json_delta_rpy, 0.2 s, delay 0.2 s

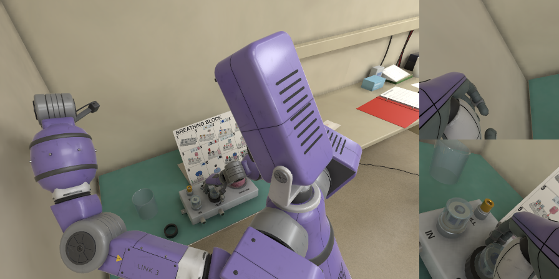R 366 -182 75, -1 1 -100, 100 -10 -2, 70, tips 14 4 124, 24 89 126, 7 89 125, -10 40 62. L 599 176 485, 0 0 -100, -100 1 0, 12, tips 17 -28 106, 17 -66 108, 6 -43 74, -10 -41 66. Base. Camera -41 357 910, 48 -63 -61, -82 -56 -7

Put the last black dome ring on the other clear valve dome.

{"right": {"position": {"x": 1.3, "y": 3.9, "z": 28.6}, "rotation": {"roll": 0.0, "pitch": 0.0, "yaw": 1.2}, "grip": 0.75, "thumb": {"thumb_x": 0.8, "thumb_y": -1.0, "thumb_z": 0.0}, "index": {"index_x": -1.2, "index_y": 1.1, "index_z": 0.1}, "middle": {"middle_x": -0.9, "middle_y": 1.0, "middle_z": 0.0}, "ring": {"ring_x": 0.0, "ring_y": -0.3, "ring_z": 1.2}}}
